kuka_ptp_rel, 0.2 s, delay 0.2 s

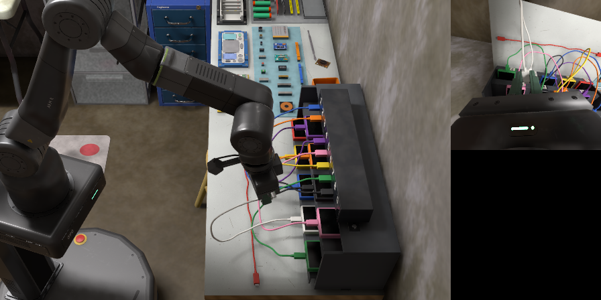R joints -12 37 76 4 58 -25, 622 63 207, 13 9 -99, -56 83 0, 15. Torso joints 485. Camera 757 -610 1158, -21 62 -76, 95 32 0

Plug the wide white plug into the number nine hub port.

PTP_REL {A1 -0.46, A2 4.70, A3 -7.55, A4 -1.33, A5 2.59, A6 6.89}
GRIP(0.2)
